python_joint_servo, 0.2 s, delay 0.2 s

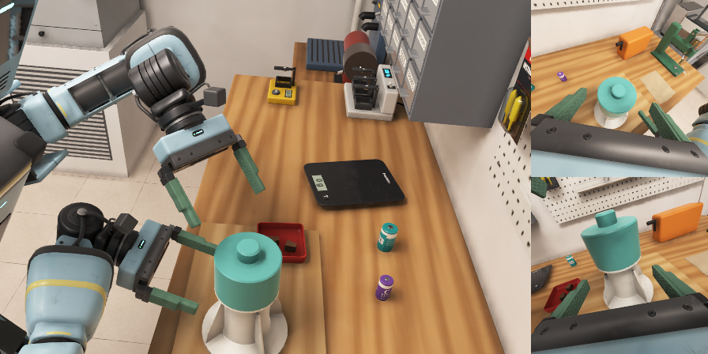R joints 114 2 -89 113 9 -110 -88, 520 73 129, 97 4 -26, 3 -100 -2, 110. L joints 146 45 -84 113 -95 65 40, 552 105 271, 63 -43 -65, -57 -82 -1, 110. Torso joints 354. Base. Camera 703 -403 729, -15 78 -61, 97 23 5
right.servo_j([1.990, 0.026, -1.548, 1.979, 0.154, -1.916, -1.527])
right.gripper.move(0.110)
left.servo_j([2.546, 0.784, -1.463, 1.965, -1.651, 1.133, 0.694])
left.gripper.move(0.110)
torso.move(0.354)
base.move(0.000, 0.000, 0.000)

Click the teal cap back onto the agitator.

right.servo_j([2.105, -0.005, -1.595, 2.052, 0.286, -2.001, -1.406])
left.servo_j([2.611, 0.802, -1.458, 1.959, -1.579, 1.161, 0.674])
